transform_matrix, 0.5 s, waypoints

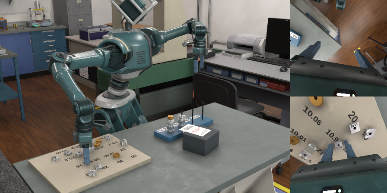R 190 -698 37, -1 0 -100, 57 -82 0, 36. L 381 169 209, 0 0 -100, 0 100 0, 110. Base. Camera 879 -1665 678, -39 86 -32, 91 41 -1
right matrix: 0.820 0.572 -0.009 0.190 0.572 -0.821 -0.003 -0.698 -0.009 -0.003 -1.000 0.037; gripper: 0.036
left matrix: -1.000 -0.002 0.000 0.381 -0.002 1.000 0.000 0.169 0.000 0.000 -1.000 0.209; gripper: 0.110
base: 0.000 0.000 0.000

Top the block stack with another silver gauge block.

right matrix: 0.820 0.572 -0.008 0.190 0.572 -0.820 -0.004 -0.698 -0.009 -0.001 -1.000 0.032; gripper: 0.019
